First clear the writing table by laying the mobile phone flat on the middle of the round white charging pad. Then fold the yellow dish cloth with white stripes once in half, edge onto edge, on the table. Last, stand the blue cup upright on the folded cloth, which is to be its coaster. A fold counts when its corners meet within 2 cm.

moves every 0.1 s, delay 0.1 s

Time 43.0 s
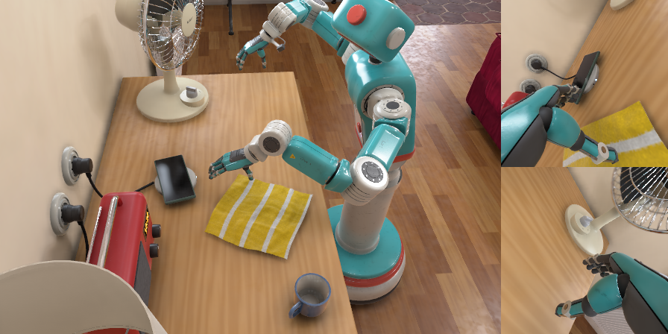C545 R500670522497600500401497486060t510496582i514566583m503565582r492566580l482566569e548651568 L490678418489599502598511486063t510513579i514425579m503425580r492425578l481427565e557663401

L545503494499517495500t500496501i500501500m500501500l500501501
L538502494499514496500t500492503i500503501m500502501r500502501l500501501
L529501496499510497500t500502500i500501501m500502502
L518501498500506498500t500501499i500499500m500501500
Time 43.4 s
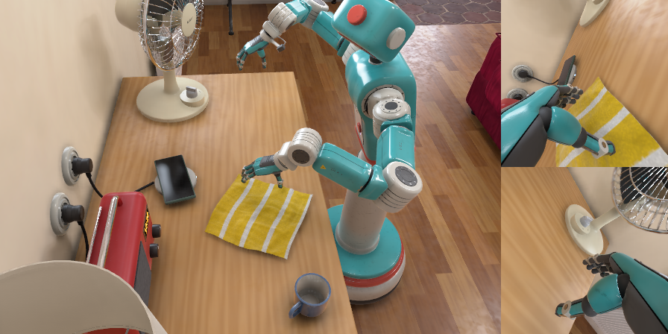C545 R500670522497600500401497486060t510496582i514566583m503565582r492566580l482566569e548651568 L506679416496600502594505467063t510508580i514427579m503426580r492427579l481429566e573662395

Lt500495501i500503502m500503501
Lt500499500i500499499m500501500
Lt500495502i500502501m500501501
L501499500t500491502i500503501m500502501
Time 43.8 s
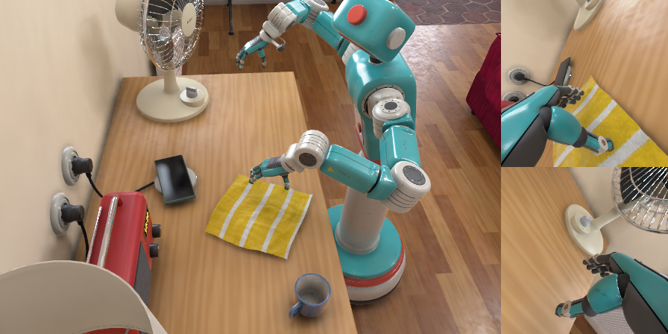C545 R500670522497600500401497486060t510496582i514566583m503565582r492566580l482566569e547651568 L510680415498600502592503462063t510506581i514429580m503429581r492428579l481429566e576661395

L501500500t500488502i500505502m500503501
L501505501t500507498i500499500m500499500
L502511501
L502514501
